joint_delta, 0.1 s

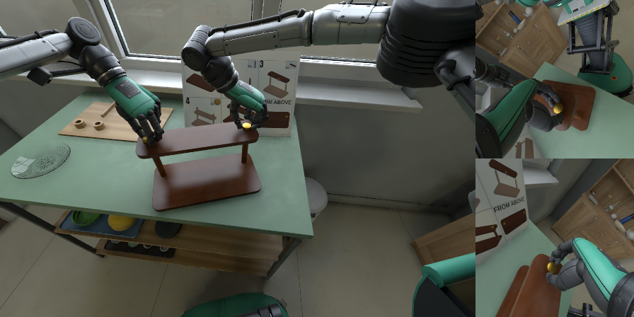R joints 117 15 -117 78 96 -106 150, 536 -132 173, 0 1 -100, -9 -100 -1, 22, tips 15 27 124, 24 64 126, 7 64 125, -10 43 56, -22 42 51. L joints 100 31 -94 63 130 -94 -98, 530 131 173, 1 0 -100, 65 76 0, 22, tips 15 -28 124, 24 -66 126, 7 -63 124, -10 -43 56, -22 -42 51. Torso joints 245. Base. Head -11 41. Camera 137 -17 495, 65 -15 -75, -20 -98 2

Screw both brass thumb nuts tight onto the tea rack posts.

R542554481632411592354504t500498500i500503500m500502500r500500500l501500500 L510598491635491664716504t500502500i500497500m500497500r500501500l500500500 B500500500
